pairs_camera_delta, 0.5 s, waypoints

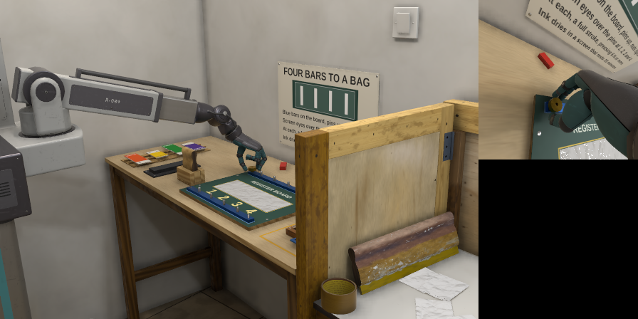R 46 27 1969, 4 95 29, 99 -8 10, 32, tips 12 24 122, 25 70 123, 7 74 123, -8 30 74, -17 31 65. Base. Camera 645, -4 -96 -29

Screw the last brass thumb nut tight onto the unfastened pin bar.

position x=+1 y=-10 z=-4 rotation rx=-0.8 ry=-10.6 rz=-2.9 grip=+13 thumb thumb_x=+2 thumb_y=-6 thumb_z=+0 index index_x=-1 index_y=+7 index_z=-1 middle middle_x=+0 middle_y=+4 middle_z=-1 ring ring_x=-1 ring_y=+1 ring_z=+4 little little_x=-1 little_y=+1 little_z=+5 | base forward=+0 left=+0 turn_left=+0.0
